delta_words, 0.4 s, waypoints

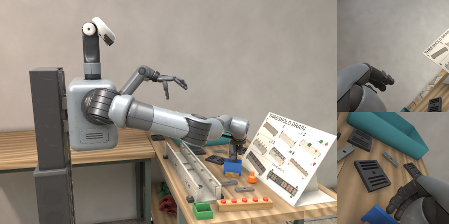R 308 504 1245, 1 100 2, 20 -2 98, 24, tips 17 26 123, 25 67 125, 6 67 124, -13 40 67. L 47 234 1595, 50 86 -4, -86 50 9, 96, tips 17 13 122, 29 -106 123, 6 -107 125, -18 -107 121. Base. Camera 565, 0 21 98, 100 0 0

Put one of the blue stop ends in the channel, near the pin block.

R right 0 close 10t500505500i500495500m500495500r500500500 L right 0 B500500500
